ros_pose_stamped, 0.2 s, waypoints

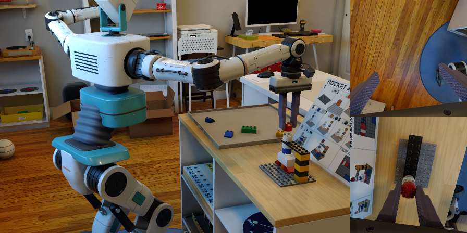R 298 -658 166, 0 0 -100, -89 45 0, 30. L 383 503 238, 0 0 -100, 0 -100 0, 128. Base. Camera -853 -1387 640, 63 71 -32, 74 -67 -3
right_pose: {position: {x: 0.2984, y: -0.6582, z: 0.1658}, orientation: {x: -0.526, y: 0.850, z: 0.002, w: 0.000}}
right_gripper: {position: 0.0303}
left_pose: {position: {x: 0.3826, y: 0.5030, z: 0.2384}, orientation: {x: 1.000, y: 0.001, z: 0.001, w: 0.000}}
left_gripper: {position: 0.1280}
base: {forward: 0.0000, left: 0.0000, turn_left: 0.000}

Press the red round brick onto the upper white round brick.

right_pose: {position: {x: 0.2970, y: -0.6618, z: 0.1603}, orientation: {x: -0.524, y: 0.851, z: 0.001, w: -0.001}}
right_gripper: {position: 0.0003}
left_pose: {position: {x: 0.3827, y: 0.5033, z: 0.2383}, orientation: {x: 1.000, y: 0.002, z: 0.000, w: 0.000}}
